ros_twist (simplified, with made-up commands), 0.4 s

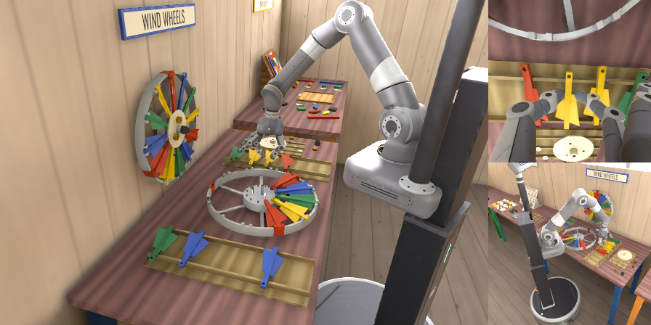R 590 17 868, 3 2 -100, 88 48 3, 19, tips 0 -22 175, 30 121 160, 0 20 178, -30 124 157. Base. Camera -291 1059 1520, 63 -63 -46, -70 -71 2

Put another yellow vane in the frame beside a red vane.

twist: {linear: {x: 0.001, y: -0.002, z: -0.012}, angular: {x: 0.02, y: -0.04, z: 0.00}}
gripper: {position: 0.019}
thumb: {thumb_x: 0.000, thumb_y: 0.000, thumb_z: 0.000}
index: {index_x: 0.000, index_y: 0.000, index_z: 0.000}
middle: {middle_x: 0.000, middle_y: 0.000, middle_z: 0.000}
ring: {ring_x: 0.000, ring_y: 0.000, ring_z: 0.000}
cmd_vel: {linear: {x: 0.000, y: 0.000}, angular: {z: 0.000}}
